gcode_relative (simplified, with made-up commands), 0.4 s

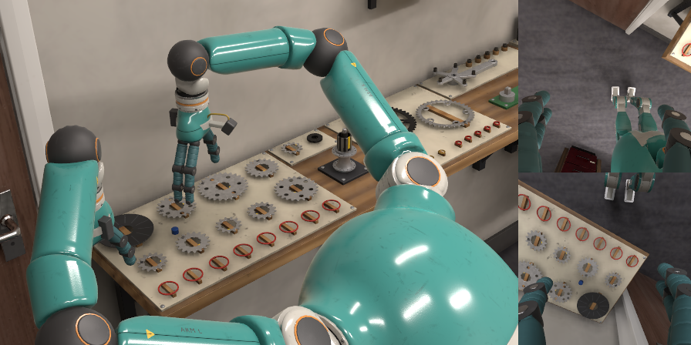R 464 -118 1070, -1 1 -100, -16 99 1, 126, tips 0 -74 146, 12 72 147, -12 72 147. L 399 252 1105, 0 0 -100, 0 -100 0, 126, tips 0 75 145, 12 -74 147, -12 -74 147. Base. Camera -331 964 1913, 44 -72 -53, -87 -50 -5

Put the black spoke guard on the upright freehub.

T1 G91 G1 X81.2 Y-4.8 Z-50.6 A0.0 B0.0 C7.4 S126.1
